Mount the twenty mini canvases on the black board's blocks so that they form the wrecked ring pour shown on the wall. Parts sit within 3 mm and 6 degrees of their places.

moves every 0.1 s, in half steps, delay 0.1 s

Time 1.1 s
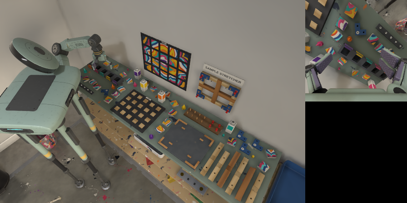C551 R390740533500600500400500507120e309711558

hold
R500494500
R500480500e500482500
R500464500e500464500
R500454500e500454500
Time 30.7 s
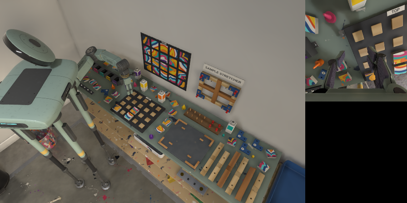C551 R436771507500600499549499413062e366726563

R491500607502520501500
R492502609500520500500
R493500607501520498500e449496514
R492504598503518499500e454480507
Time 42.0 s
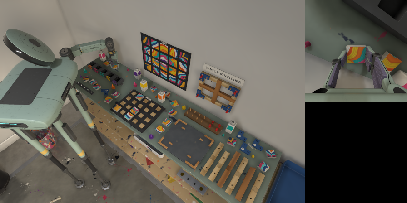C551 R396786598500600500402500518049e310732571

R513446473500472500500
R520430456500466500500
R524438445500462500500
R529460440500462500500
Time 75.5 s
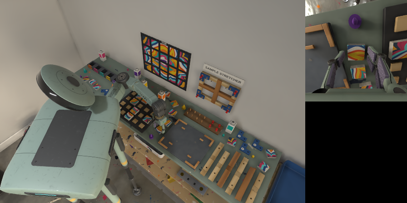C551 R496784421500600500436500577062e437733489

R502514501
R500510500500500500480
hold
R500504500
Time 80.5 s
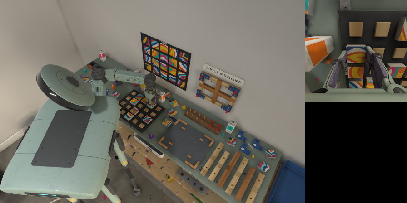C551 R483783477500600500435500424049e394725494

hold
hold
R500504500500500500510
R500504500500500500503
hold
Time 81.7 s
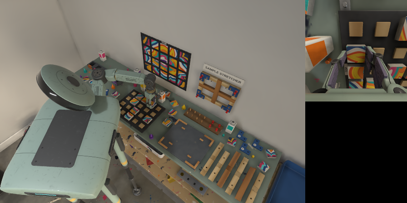C551 R483782477500600500436500424052e394725494

R513438490500480500510
R527452476502472501500
R543474463500464500500
R556492458500462500500
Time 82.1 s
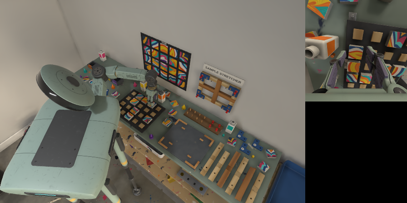C551 R487772473500600500449500414060e397718493

R563500463500462500500
R568502471500462500500
R573500484500460500500
R574500498500460500500
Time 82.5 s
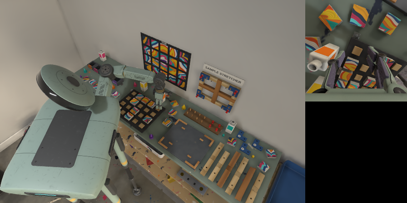C551 R501771466500600500475500403062e412714491

R573500510501462498500
R571500527501462498500
R567500538501462498500
R557502545501462498500
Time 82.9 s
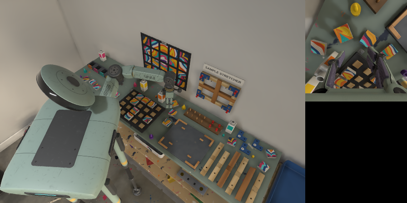C551 R516771469499600500504500400062e426713487

R550504546501462498500
R537514541501464498500
R523528529501468498500
R511540515500480500500
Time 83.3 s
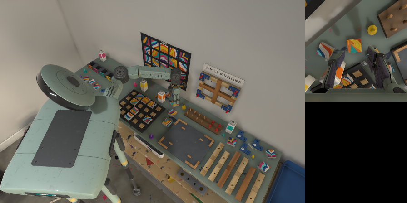C551 R526773478500600500531500405062e435715484

R502542505
R500532500
R500516500
R500506500
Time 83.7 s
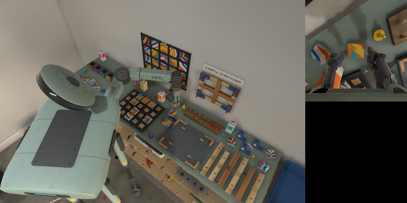C551 R527781479500600500536500407062e437718485

hold
hold
hold
R500508500
R498516499
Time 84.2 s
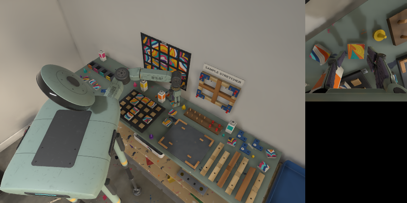C551 R527781479500600500536500407062e436719485

R497520501
R499518502
R500514500
R500510500500500500480
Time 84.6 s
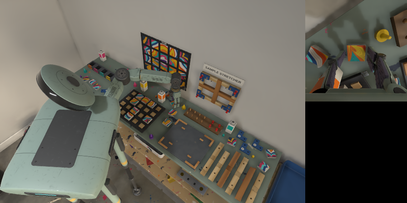C551 R526785479500600500536500407062e436720486

R500506500
R500504500
hold
hold
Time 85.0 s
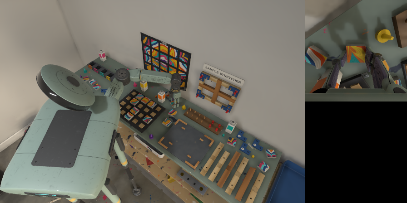C551 R526786479500600500536500407050e436721486

hold
R500500500500500500492
hold
hold
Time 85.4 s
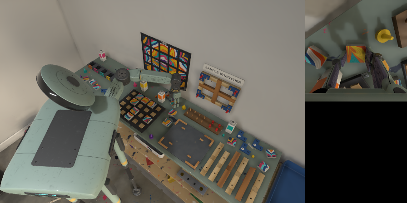C551 R526786479500600500536500407049e436721486

R498490499500502500500
R494476498500506500500
R478452491500518500500
R457434483500530500500
R437436474500534500500
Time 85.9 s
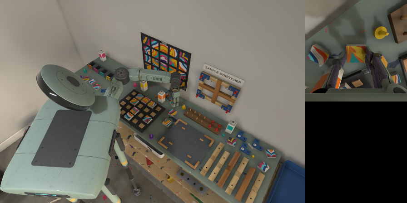C551 R524781478500600500531500405049e434718486

R420454468500536500500e429480514
R412478462499538502500e426512524
R407492462499538502500e425526526
R411500464499536502500
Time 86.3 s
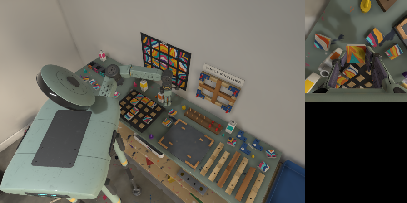C551 R509771472501600501504501400049e420715489

R409500463499536502500
R408500460497538501500
R410502461497538501500
R410502461499536502500
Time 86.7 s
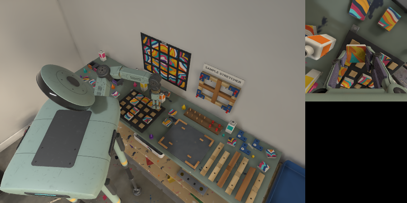C551 R490771464501600501478501403049e404717492

R410500461499536502500e427502494
R414500463498538504500e429504493
R420502468498538504500e435514495
R443512477497532501500
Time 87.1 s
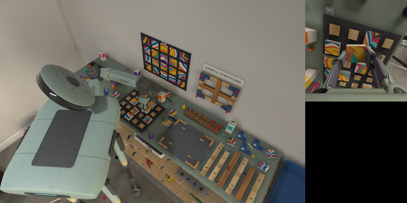C551 R469771455500600501449501414049e384719491

R465520486497526501500
R484530491499516502500
R494534498
R500526500500502500500
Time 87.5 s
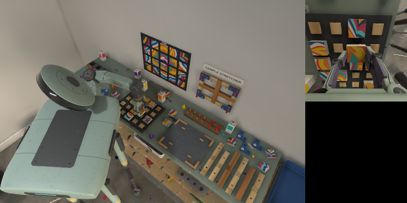C551 R462776453500600500436500423049e381724492

R500514500
hold
hold
R500500500
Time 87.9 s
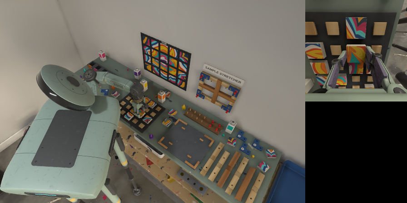C551 R462779453500600500436500423049e381725492

hold
R500502500
R500508500
R500514500
R500518500
R500518500
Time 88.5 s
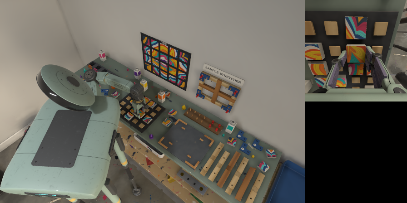C551 R462781453500600500436500423049e381725492

R501516498
R500512500
R500506500
hold
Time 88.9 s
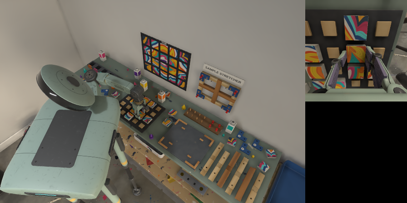C551 R462783453500600500436500423049e381727493

hold
R500504500500500500510
R500504500500500500503
R500502500
hold
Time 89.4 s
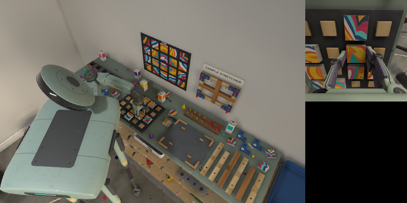C551 R462784453500600500436500423055e381727493

hold
hold
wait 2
R500488500
R499474502
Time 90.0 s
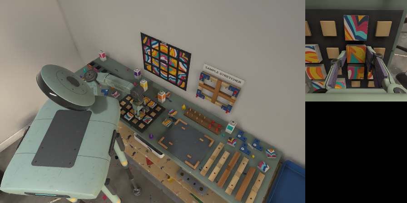C551 R462784453500600500436500423052e381727493

R495454507
R485442516
R466452536500498500500
R448472554500496500510
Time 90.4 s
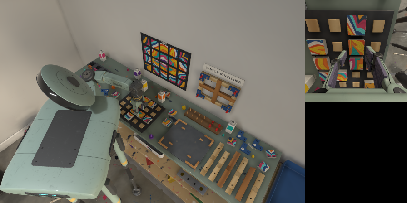C551 R460774455500600500436500423052e379724491

R432490567e407510464
R425498569500496500500e397498450
R418500568e399508446
R415500565500496500500e410504440
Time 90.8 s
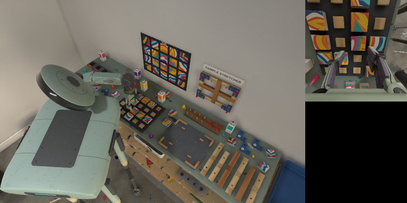C551 R443771471501600500438500421062e354726481

R414500562e413496432
R409500558501496503500e418496430
R407500553501496503500e428484423
R406502550502496501500e436494424
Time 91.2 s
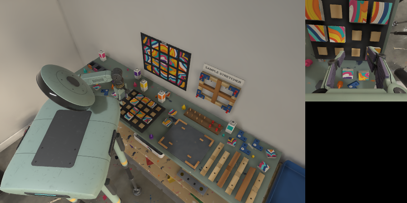C551 R424771483500600500440500420062e336725466

R407500544502496501500e442506429
R404500541e449492423
R406502535499496502500e457488426
R410504530e465504438
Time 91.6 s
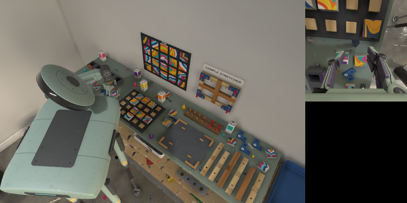C551 R406772491501600500442500419062e327725454

R433518522
R458532513502498501500
R483538504
R496538500
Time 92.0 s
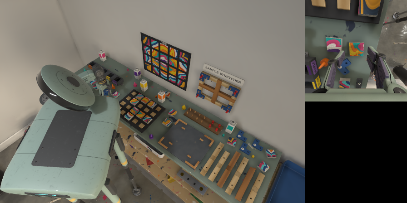C551 R394776495501600500443500418062e321728444

R500528500
R500516500
R500506500
hold
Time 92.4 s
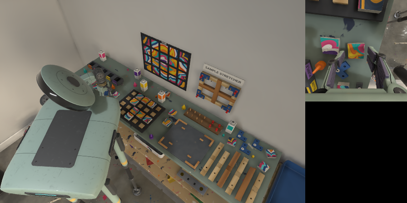C551 R393781495500600500443500418062e320731443

hold
hold
R503508499
R503516499
R500518500
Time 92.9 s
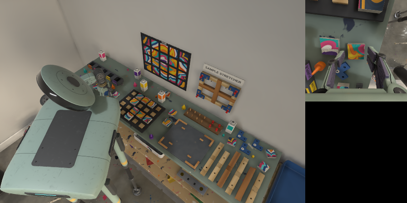C551 R394783495500600500443500418062e320732444

R500516500
R500514500
R500510500500500500480
R500506500
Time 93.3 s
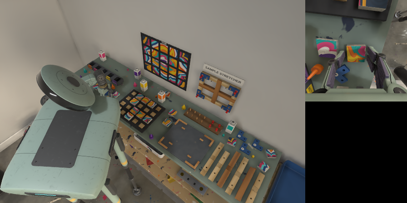C551 R394786495500600500443500418062e320733444

hold
hold
hold
R505488498500510500500
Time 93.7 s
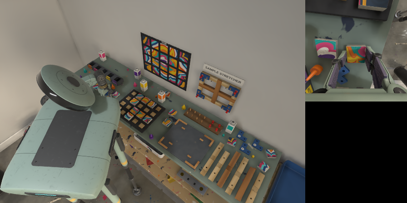C551 R394786495500600500443500418049e320733444

R515472495500520500492
R533448488500530500500
R551430482500536500500
R564438476500538500500
